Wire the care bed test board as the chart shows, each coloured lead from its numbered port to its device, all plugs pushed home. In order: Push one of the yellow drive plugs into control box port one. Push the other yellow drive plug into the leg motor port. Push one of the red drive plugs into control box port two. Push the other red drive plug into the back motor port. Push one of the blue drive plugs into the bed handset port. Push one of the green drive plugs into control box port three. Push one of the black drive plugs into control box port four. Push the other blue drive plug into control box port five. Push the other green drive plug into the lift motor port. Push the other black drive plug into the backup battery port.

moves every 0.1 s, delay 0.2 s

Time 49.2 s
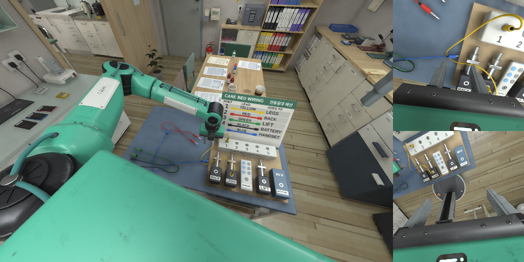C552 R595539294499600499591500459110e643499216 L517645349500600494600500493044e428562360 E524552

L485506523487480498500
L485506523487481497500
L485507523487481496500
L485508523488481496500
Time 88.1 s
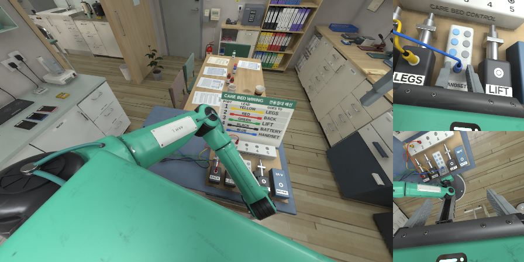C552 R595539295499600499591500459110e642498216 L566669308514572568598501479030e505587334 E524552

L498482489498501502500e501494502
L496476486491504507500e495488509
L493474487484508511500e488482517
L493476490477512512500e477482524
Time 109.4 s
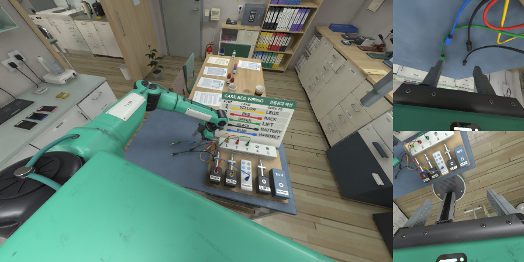C552 R595539294499600499591500459110e643499216 L496664363436576486522500402050e450578358 E524552

L491515488498486504500
L492515489498487503500
L495516492499491502500
L497517496500496501500
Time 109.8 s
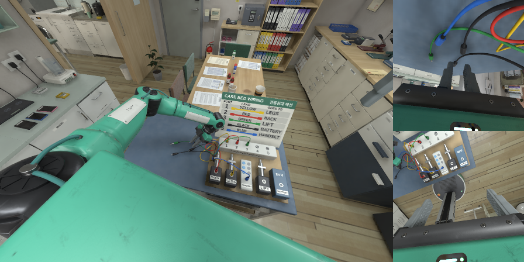C552 R595539294499600499591500459110e643499216 L493671359437572471541500409021e449584357 E524552

L498516498
L499514499
L500511499500500500500
L499507499e507502499
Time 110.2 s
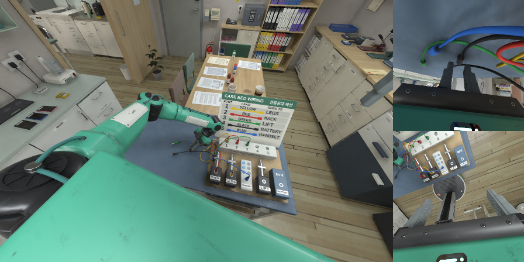C552 R595539294499600499591500459110e643499216 L492678357437570467546500411021e450589355 E524552

L499503499
L499500500
hold
L499499499500500500479
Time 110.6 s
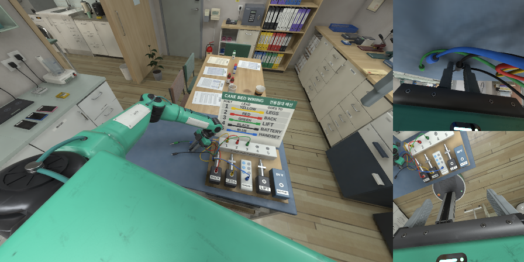C552 R595539294499600499591500459110e643499216 L492681357437570467546500411021e452590354 E524552

L499499499
hold
hold
hold
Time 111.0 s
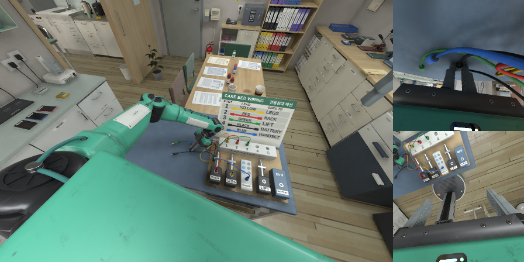C552 R595539294499600499591500459110e643499216 L492681357437570467546500411013e452590354 E524552

hold
hold
L499490500
L501480499501499499500
L506470499502498497500
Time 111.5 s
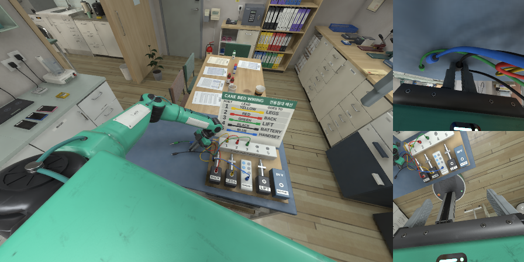C552 R595539294499600499591500459110e643499216 L492680357437570467546500411012e452590354 E524552

L512463499503496494500
L520460499506493490500
L527461498508492487500e488477507
L532464498509491486500e491480505
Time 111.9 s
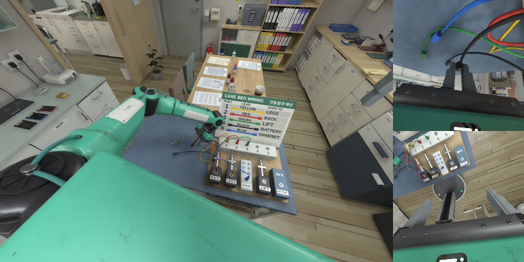C552 R595539294499600499591500459110e643499215 L498664357446578468552501414012e445582357 E524552

L535468498510489485500e494483504
L537473498511489485500
L538475498512490485500
L540478498513489485500
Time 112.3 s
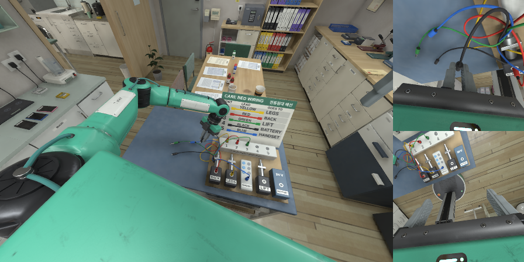C552 R595539294499600499591500459110e643499216 L511652357466590473563501422012e442575359 E524552

L541481498514489485500
L541484498515489486500
L542486498515489487500e516495501
L544489497515490487500e523497500
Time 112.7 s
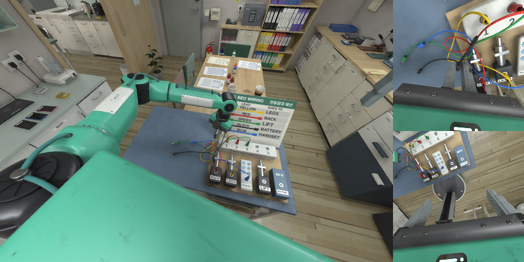C552 R595539294499600499591500459110e643499216 L529643356490599489575501433012e443571360 E524552

L544492497516490488500e526498499
L544495497517490489500
L544496497517490489500
L544498497517489490500
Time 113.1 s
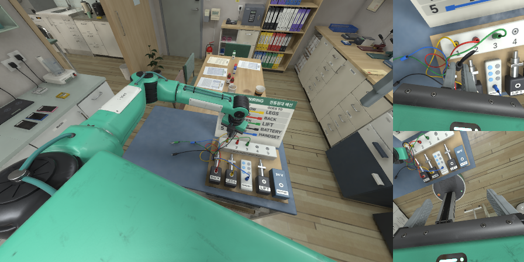C552 R595540294499600499591500459110e643499216 L548639356507599513585501447012e452570360 E524552

L544501498518489491500e544505490
L544504498518490492500e549507486
L543506498518490493500e550510482
L541511498518490494500e551513477
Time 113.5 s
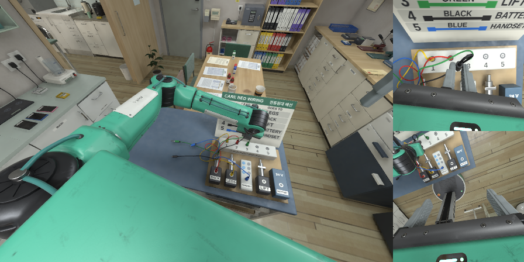C552 R595540294499600499591500459110e643499216 L568639355516590539592500461012e469571357 E524552

L539515498518491494500e550516473
L531523498514493495500e541519473
L521528498510495497500
L510525499506497499500
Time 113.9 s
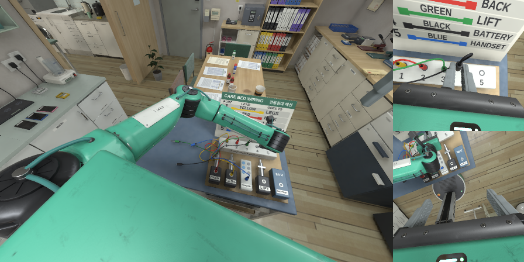C552 R595539294499600499591500459110e642498216 L586645354516576563597500475012e490576348 E524552

L502519500
L498510500
hold
hold
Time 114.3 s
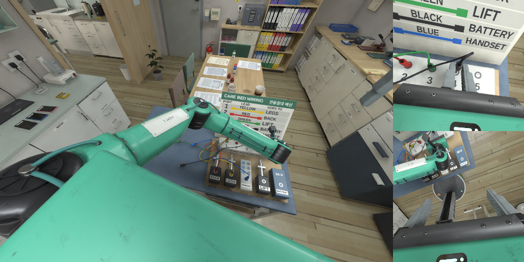C552 R595539295499600499591500459110e642498216 L591655354515571569598500479012e499584340 E524552

hold
L498510500501500500500
L498520500502500499500
L499517500
